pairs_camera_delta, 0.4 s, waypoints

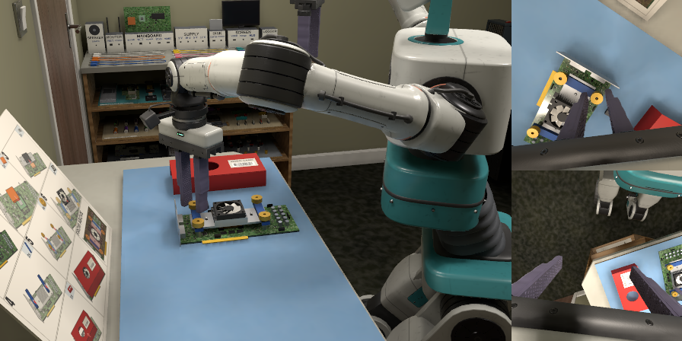R 123 -265 1228, 0 91 41, -26 40 -88, 128. L -123 64 1041, 0 91 42, -78 -26 57, 32. Base. Camera 1393, 0 -91 -41

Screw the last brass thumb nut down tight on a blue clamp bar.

R: position x=+0 y=+0 z=+0 | L: position x=+0 y=-1 z=+0 rotation rx=+0.1 ry=-36.6 rz=-16.6 grip=-20 | base forward=+0 left=+0 turn_left=+0.0
